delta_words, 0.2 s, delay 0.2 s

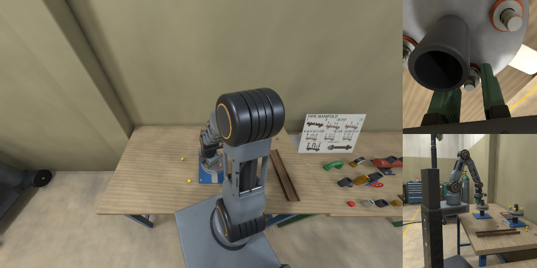R 34 639 368, 0 100 0, 61 0 -79, 25. Base. Head -21 48. Camera 1610, 0 74 67, 100 0 0

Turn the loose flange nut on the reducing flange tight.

R right 0 ccw 51 tipleft 1 B500500500
